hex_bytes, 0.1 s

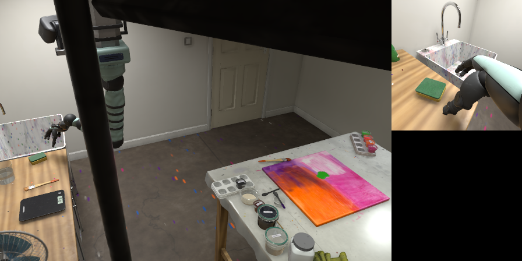R -931 1068 1659, -40 87 -28, -67 -7 74, 88, tips 15 -4 125, 25 98 125, 5 98 125, -11 40 66, -27 38 59. Base. Camera 2085, 0 51 86, 100 0 0

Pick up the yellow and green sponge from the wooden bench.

87382E897800800800169800800800800800800800800800800800800800800800800800800
